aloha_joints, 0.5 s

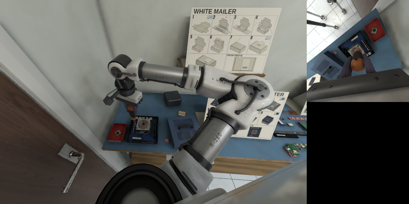R joints 72 110 -71 128 -64 92 -78, 584 -14 241, 0 -1 -100, 67 74 0, 31. Torso joints 677. Base. Head -16 45. Camera 248 -23 621, 68 -20 -71, -28 -96 0
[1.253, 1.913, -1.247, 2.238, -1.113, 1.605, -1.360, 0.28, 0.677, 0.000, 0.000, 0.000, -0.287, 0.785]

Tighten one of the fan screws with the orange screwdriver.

[1.246, 1.921, -1.257, 2.230, -1.109, 1.600, -0.205, 0.20, 0.675, 0.000, 0.000, 0.000, -0.285, 0.785]
